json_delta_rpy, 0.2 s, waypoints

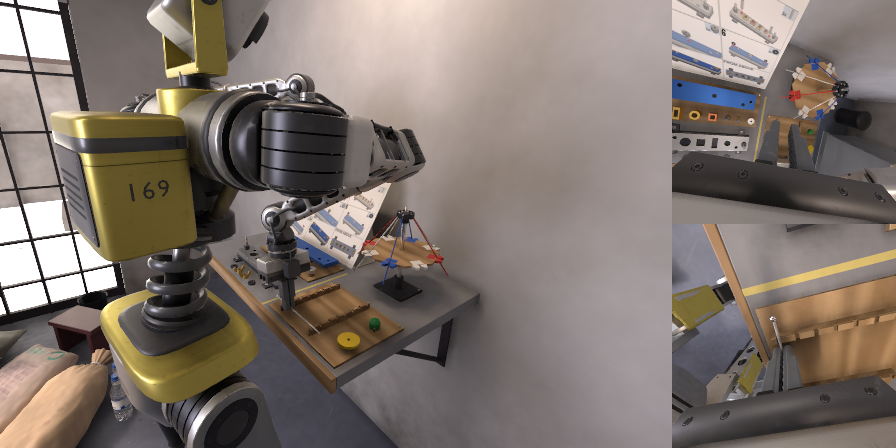R 224 27 24, -3 -17 -99, 99 -15 0, 2. L 445 114 318, 21 -34 -92, -17 -94 31, 14. Base. Camera -196 -496 454, 70 64 -32, 68 -73 3

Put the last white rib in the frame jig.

{"right": {"position": {"x": 77.0, "y": -58.5, "z": 96.8}, "rotation": {"roll": 12.1, "pitch": -5.5, "yaw": -6.6}, "grip": 0.00}, "left": {"position": {"x": -0.1, "y": -0.3, "z": -0.3}}, "base": {"forward": -0.6, "left": 0.0, "turn_left": 0.0}}
